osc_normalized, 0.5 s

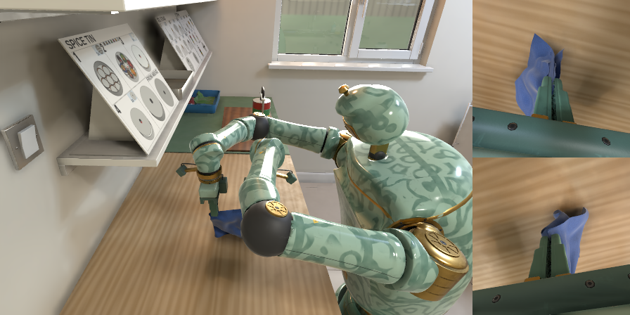R 561 -49 118, -8 -6 -99, -4 -100 7, 3. L 448 -47 119, 13 -9 -99, 3 100 -9, 2. Base. Camera 480 656 676, 3 -88 -47, -100 -4 2

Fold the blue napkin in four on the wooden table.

[0.004, 0.225, -0.182, -0.110, -0.010, -0.001, 0.97, 0.004, 0.221, -0.183, -0.103, 0.009, 0.001, 1.00, 0.000, 0.000, 0.000]
